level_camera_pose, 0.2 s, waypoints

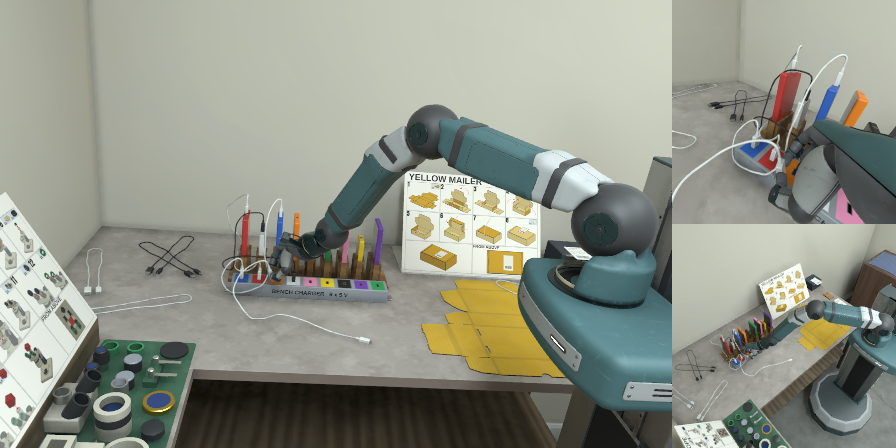R -101 647 1252, -47 88 -8, -25 -5 97, 4, tips 17 33 107, 18 59 109, 6 45 63. Base. Camera 707, 4 37 93, 100 -10 0
R475662563453588492475495597004t500500500i500500500m500500500 B500500500

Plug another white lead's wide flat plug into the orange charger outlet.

R475662567444583493486499599000t504527481i506473477
